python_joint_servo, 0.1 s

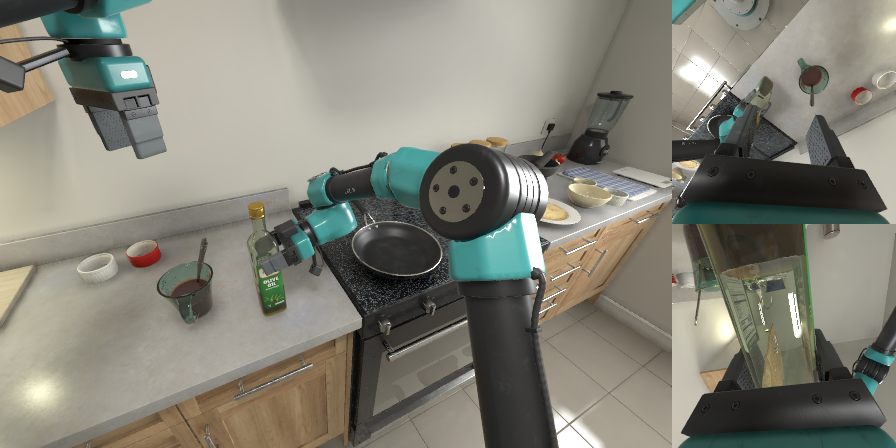R joints -16 38 87 60 74 -114, 565 55 196, -28 93 -25, -96 -29 1, 62. L joints -32 14 71 -17 105 -10, 495 191 480, 0 0 -100, 62 78 0, 62. Camera 58 -16 601, 82 -15 -55, -18 -98 0
right.servo_j([-0.286, 0.664, 1.517, 1.044, 1.289, -1.994])
right.gripper.move(0.062)
left.servo_j([-0.555, 0.246, 1.236, -0.304, 1.837, -0.170])
left.gripper.move(0.062)

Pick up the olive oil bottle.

right.servo_j([-0.229, 0.618, 1.562, 1.079, 1.207, -2.002])
right.gripper.move(0.052)
left.servo_j([-0.555, 0.247, 1.236, -0.304, 1.837, -0.580])
